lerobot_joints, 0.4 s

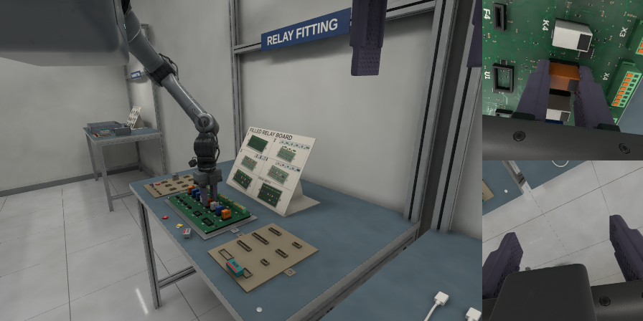R joints -8 131 7 137 -56 24 150, 329 -360 462, 0 0 -100, 0 -100 0, 94. L joints 45 61 -100 101 -43 -29 45, 283 345 40, 0 1 -100, 96 27 0, 28. Torso joints 619. Base. Camera 115 -525 443, 31 91 -28, 94 -34 -4
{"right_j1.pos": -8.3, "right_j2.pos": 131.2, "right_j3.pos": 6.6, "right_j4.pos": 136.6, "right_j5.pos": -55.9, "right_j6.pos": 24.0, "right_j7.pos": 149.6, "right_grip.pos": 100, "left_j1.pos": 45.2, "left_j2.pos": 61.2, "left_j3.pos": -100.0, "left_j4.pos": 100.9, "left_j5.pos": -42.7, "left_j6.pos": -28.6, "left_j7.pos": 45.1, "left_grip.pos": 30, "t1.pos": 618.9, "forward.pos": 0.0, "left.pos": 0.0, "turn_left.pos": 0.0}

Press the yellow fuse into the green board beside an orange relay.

{"right_j1.pos": -8.3, "right_j2.pos": 131.2, "right_j3.pos": 6.6, "right_j4.pos": 136.6, "right_j5.pos": -55.9, "right_j6.pos": 24.0, "right_j7.pos": 149.7, "right_grip.pos": 100, "left_j1.pos": 45.5, "left_j2.pos": 61.7, "left_j3.pos": -99.8, "left_j4.pos": 101.7, "left_j5.pos": -43.3, "left_j6.pos": -28.7, "left_j7.pos": 45.5, "left_grip.pos": 42, "t1.pos": 619.0, "forward.pos": 0.1, "left.pos": -0.1, "turn_left.pos": 0.0}
